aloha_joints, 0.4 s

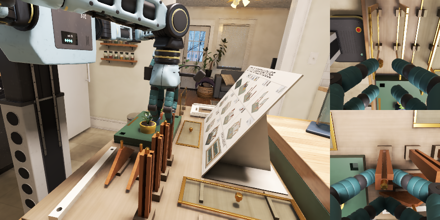R joints 91 43 -96 95 -90 84 -38, 503 -185 142, 0 0 -100, 0 -100 0, 11, tips 19 -14 129, 19 13 130, -19 5 127, -19 -5 127. L joints 92 84 -88 128 -80 86 43, 367 278 193, 0 -18 -98, 100 0 0, 14, tips 19 15 131, 19 -15 131, -19 -15 131, -19 15 131. Torso joints 724. Base. Camera 591 -596 295, -19 93 -30, 97 22 7
[1.601, 1.469, -1.535, 2.232, -1.399, 1.499, 0.758, 0.13, 0.019, 0.015, 0.131, 0.019, -0.015, 0.131, -0.019, -0.015, 0.131, -0.019, 0.015, 0.131, 1.585, 0.757, -1.675, 1.657, -1.574, 1.473, -0.668, 0.10, 0.019, -0.014, 0.129, 0.019, 0.013, 0.130, -0.019, 0.005, 0.127, -0.019, -0.005, 0.127, 0.724, 0.000, 0.000, 0.000]

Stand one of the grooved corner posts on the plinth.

[1.611, 1.469, -1.543, 2.231, -1.397, 1.500, 0.757, 0.13, 0.019, 0.015, 0.132, 0.019, -0.015, 0.131, -0.019, -0.015, 0.131, -0.019, 0.016, 0.131, 1.673, 0.630, -1.657, 1.619, -1.495, 1.540, -0.338, 0.00, 0.018, 0.008, 0.118, 0.019, -0.021, 0.109, -0.019, -0.021, 0.110, -0.019, 0.021, 0.109, 0.723, 0.000, 0.000, 0.000]
